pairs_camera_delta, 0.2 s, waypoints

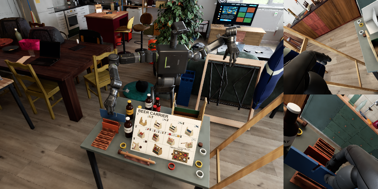R -226 139 1273, -5 86 50, -32 46 -83, 2, tips 15 38 124, 24 55 126, 6 55 125, -10 41 56, -22 41 51. L 661 -252 1274, -1 81 58, -6 -58 81, 96, tips 15 12 123, 24 -105 124, 6 -106 125, -10 -40 66, -21 -39 60. Base. Camera 993, 1 -81 -59

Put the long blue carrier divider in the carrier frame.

R: position x=+0 y=-5 z=-4 rotation rx=+0.2 ry=+0.0 rz=+0.0 grip=-1 thumb thumb_x=+1 thumb_y=+10 thumb_z=-3 index index_x=-1 index_y=-6 index_z=-2 middle middle_x=+0 middle_y=-6 middle_z=-3 ring ring_x=-1 ring_y=+2 ring_z=-1 little little_x=+0 little_y=+0 little_z=+0 | L: position x=+0 y=+0 z=+0 thumb thumb_x=+0 thumb_y=+0 thumb_z=+0 index index_x=-1 index_y=+0 index_z=+0 middle middle_x=+0 middle_y=+0 middle_z=+0 ring ring_x=+0 ring_y=+0 ring_z=+0 little little_x=+0 little_y=-1 little_z=-1 | base forward=+0 left=+0 turn_left=+0.0
